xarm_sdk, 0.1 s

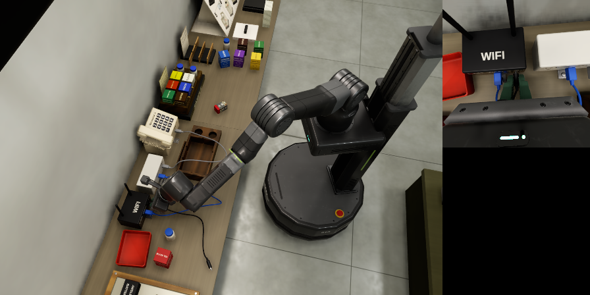R 811 292 40, 46 -17 -87, -33 -94 1, 11. Base. Camera 628 832 1253, -6 -52 -85, -99 11 0
arm.set_servo_cartesian([811.4, 292.4, 39.6, 179.6, -29.2, -19.1])
arm.set_gripper_position(81)
base.move(0.0, 0.0, 0.0)

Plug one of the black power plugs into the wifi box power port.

arm.set_servo_cartesian([818.5, 290.5, 39.7, 180.0, -30.0, -19.1])
arm.set_gripper_position(43)
base.move(0.1, 0.0, 0.0)
